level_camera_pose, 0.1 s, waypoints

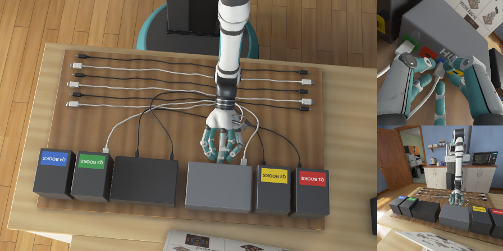R 100 1349 348, -7 50 -86, -94 26 23, 35, tips 0 -27 145, 21 -7 144, 15 19 145, -14 20 145, -24 -7 145. Base. Camera 1412, 0 95 31, 100 0 0
R525837337493550414406526523035t500500500i500500500m500500500r500500500l500500500 B500500500

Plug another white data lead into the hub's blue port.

R525837339493550414406526523054t500492501i511497503m505507502r493510502l488496502
